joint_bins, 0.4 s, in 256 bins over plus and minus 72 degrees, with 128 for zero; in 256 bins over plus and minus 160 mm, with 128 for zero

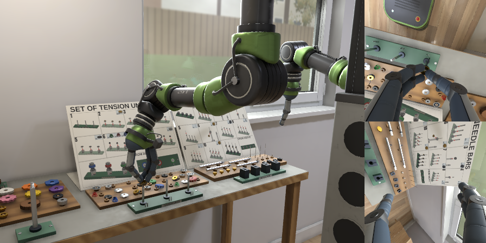R joints 5 -15 124 -5 -104 -5, 457 -266 256, 69 -8 -72, 72 4 69, 126, tips 0 -75 146, 12 74 147, -12 74 147. L joints 8 -9 95 -37 -88 -85, 380 321 96, 1 -6 -100, -19 98 -6, 0, tips 0 9 145, 12 -9 147, -12 -7 146. Torso joints 814. Base. Camera -420 669 423, 84 -50 -19, -51 -86 2

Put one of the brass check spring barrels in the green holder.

128 128 128 128 128 128 255 128 128 128 128 128 128 128 128 128 128 129 125 128 130 131 0 128 128 128 128 128 128 128 128 128 128 128 128 128
